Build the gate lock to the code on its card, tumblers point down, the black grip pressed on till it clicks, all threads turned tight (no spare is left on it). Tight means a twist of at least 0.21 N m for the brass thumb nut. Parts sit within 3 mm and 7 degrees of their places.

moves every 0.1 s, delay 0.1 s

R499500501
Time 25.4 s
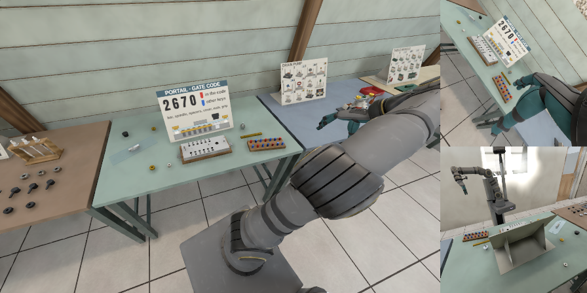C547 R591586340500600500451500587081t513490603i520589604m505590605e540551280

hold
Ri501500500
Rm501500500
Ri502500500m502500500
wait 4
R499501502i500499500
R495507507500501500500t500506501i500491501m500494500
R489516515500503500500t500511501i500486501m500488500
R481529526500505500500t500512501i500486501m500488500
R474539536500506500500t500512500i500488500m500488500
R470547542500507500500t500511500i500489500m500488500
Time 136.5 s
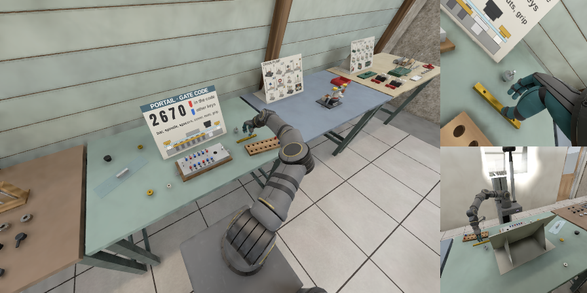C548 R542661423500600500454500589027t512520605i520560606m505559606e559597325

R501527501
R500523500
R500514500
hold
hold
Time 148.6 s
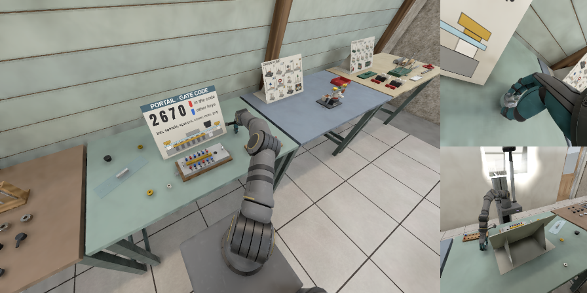C548 R526665437500600500501500600028t513519604i520560605m505560605e536595337

R496472498
R490455493
R479450485
R465458473
R456473461
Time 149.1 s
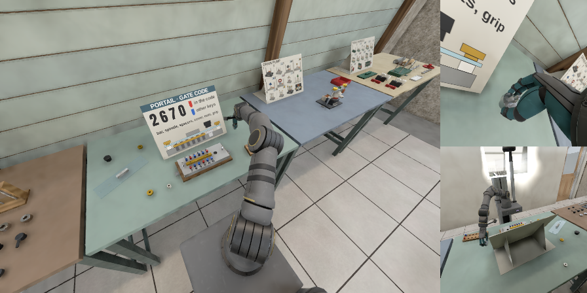C548 R521651434500600501501499600028t513519604i520560605m505560605e534584332

R452487450499499500500
R457495442
R461499436
R466500433e478458460
R469501431e478462458
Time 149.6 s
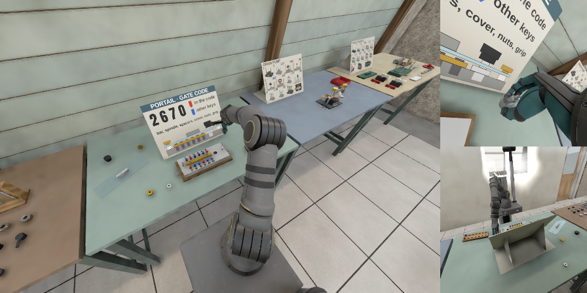C548 R504648413500600501500499600028t513519604i520560605m505560605e526565319

R472503433
R475507437
R480511448
R486514464
R492513479
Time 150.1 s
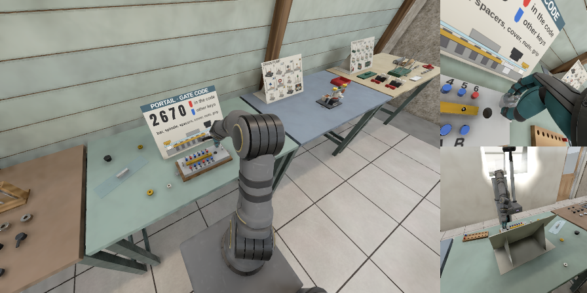C547 R495651390500600501501499600028t513519604i520560605m505560605e517555306

R496510490
R498505496499501500500
hold
hold
hold
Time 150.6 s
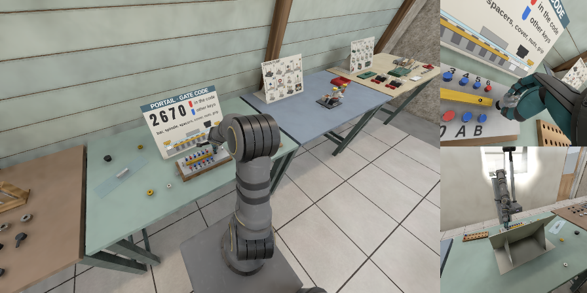C548 R494653388500600500501500600028t513519604i520560605m505560605e516555306

R500503501500500501500
R500507501500500502500
R500512500
R500516500
R500516500
R500514500t500512498
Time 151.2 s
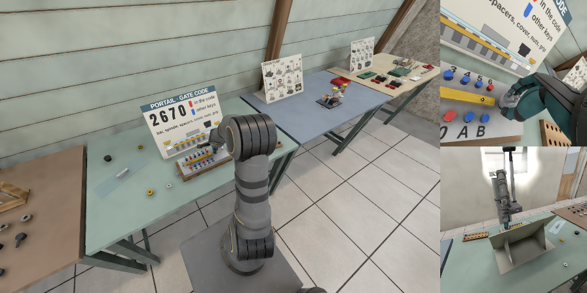C547 R493657388498600500501500600028t513519604i520560605m505560605e514556308

R500509500
hold
hold
hold
hold
